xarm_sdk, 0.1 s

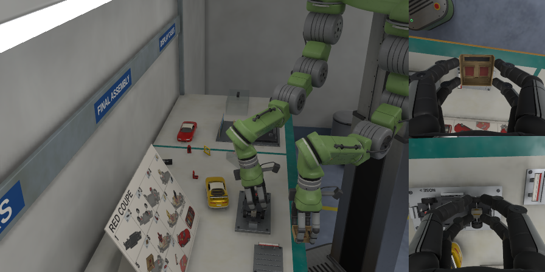R 489 125 71, -22 13 -97, 49 87 0, 12, tips 18 -15 147, 18 13 147, -18 12 146, -18 -14 147. L 468 336 114, 0 0 -100, 40 92 0, 54, tips 18 35 147, 18 -35 147, -18 -35 147, -18 35 147. Base. Camera 1076 1127 875, -33 -83 -44, -93 37 0
right.set_servo_cartesian([489.5, 125.1, 70.6, 179.8, -15.1, 150.5])
right.set_gripper_position(78)
right.move_thumb(18.4, -14.5, 146.8)
right.move_index(18.4, 13.0, 146.8)
right.move_middle(-18.4, 12.3, 146.1)
right.move_ring(-18.4, -14.2, 146.6)
left.set_servo_cartesian([468.0, 335.6, 113.7, 179.9, -0.1, 156.7])
left.set_gripper_position(364)
left.move_thumb(18.4, 34.6, 147.0)
left.move_index(18.4, -35.4, 146.9)
left.move_middle(-18.4, -35.2, 146.8)
left.move_ring(-18.4, 34.9, 146.8)
base.move(0.0, 0.0, 0.0)

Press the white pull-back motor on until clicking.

right.set_servo_cartesian([488.4, 124.5, 74.2, 179.8, -15.1, 150.5])
right.set_gripper_position(106)
right.move_thumb(18.4, -16.2, 146.9)
right.move_index(18.4, 15.4, 147.2)
right.move_middle(-18.4, 15.9, 146.5)
right.move_ring(-18.4, -15.3, 147.0)
left.set_servo_cartesian([467.6, 335.3, 113.9, 179.9, -0.1, 156.7])
left.set_gripper_position(344)
left.move_thumb(18.4, 33.3, 146.9)
left.move_index(18.4, -34.2, 146.8)
left.move_middle(-18.4, -34.1, 146.7)
left.move_ring(-18.4, 33.7, 146.7)
